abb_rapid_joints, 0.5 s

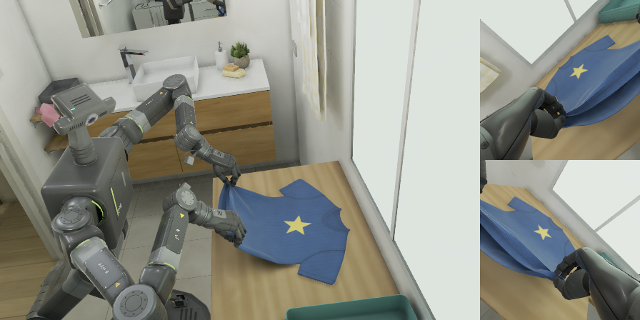R joints 86 52 -75 135 51 -84 69, 434 -141 119, 7 1 -100, 98 19 7, 1, tips 17 44 122, 22 60 125, 4 59 125, -12 54 122, -28 56 109. L joints 116 49 -108 135 55 -73 87, 429 135 119, 6 -1 -100, -99 12 -7, 0, tips 17 -47 121, 21 -60 125, 3 -54 123, -12 -54 122, -28 -55 109. Torso joints 220. Base. Camera 551 -994 961, -5 83 -55, 99 -3 -14
T_ROB_R: MoveAbsJ [85.7,52.5,-75.2,134.5,51.3,-84.1,69.0], vmax, fine, tool0;
T_ROB_R: g_MoveTo 0.8;
T_ROB_R: Set_thumb [16.9,43.7,122.0];
T_ROB_R: Set_index [21.7,59.9,125.5];
T_ROB_R: Set_middle [4.5,59.1,125.2];
T_ROB_R: Set_ring [-12.0,54.1,121.7];
T_ROB_R: Set_little [-27.7,56.0,109.3];
T_ROB_L: MoveAbsJ [115.7,49.1,-108.4,135.4,54.6,-72.6,87.5], vmax, fine, tool0;
T_ROB_L: g_MoveTo 0.0;
T_ROB_L: Set_thumb [16.6,-47.3,120.7];
T_ROB_L: Set_index [21.3,-59.9,125.3];
T_ROB_L: Set_middle [3.3,-54.2,123.1];
T_ROB_L: Set_ring [-12.1,-53.6,121.6];
T_ROB_L: Set_little [-27.7,-55.0,109.5];
Set_torso [219.8];
Set_base [0.0,0.0,0.0];

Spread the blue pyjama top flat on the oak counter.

T_ROB_R: MoveAbsJ [93.3,52.6,-70.8,135.1,55.2,-86.2,68.4], vmax, fine, tool0;
T_ROB_R: g_MoveTo 0.0;
T_ROB_R: Set_thumb [19.0,67.8,109.9];
T_ROB_R: Set_index [20.1,41.7,118.3];
T_ROB_R: Set_middle [4.7,50.3,121.8];
T_ROB_R: Set_ring [-12.0,53.8,121.7];
T_ROB_R: Set_little [-27.6,56.1,109.3];
T_ROB_L: MoveAbsJ [123.4,50.5,-103.8,135.9,59.3,-74.4,85.0], vmax, fine, tool0;
T_ROB_L: g_MoveTo 0.5;
T_ROB_L: Set_thumb [19.1,-67.4,109.9];
T_ROB_L: Set_index [19.8,-42.3,118.1];
T_ROB_L: Set_middle [4.0,-49.7,121.0];
T_ROB_L: Set_ring [-12.1,-53.5,121.6];
T_ROB_L: Set_little [-27.6,-55.7,109.5];
Set_base [0.0,0.1,0.0];
